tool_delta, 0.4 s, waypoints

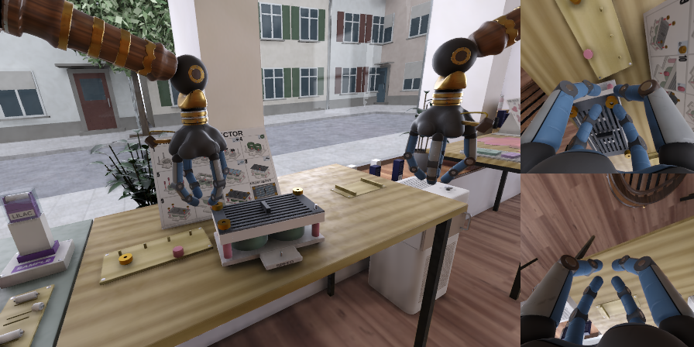R 445 231 616, 0 100 0, -77 0 64, 30, tips 0 -25 178, 25 0 179, 0 25 178, -25 0 179. L -153 238 575, -1 100 1, -73 -1 68, 39, tips 0 29 179, 29 0 179, 0 -29 179, -30 0 179. Base. Camera 378, -2 31 95, 100 6 0

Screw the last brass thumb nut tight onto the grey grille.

R500500500500500500501t500500500i500500500m500500500r500500500 L625558539501501446501t500500500i500500500m500500500r500500500 B500500500
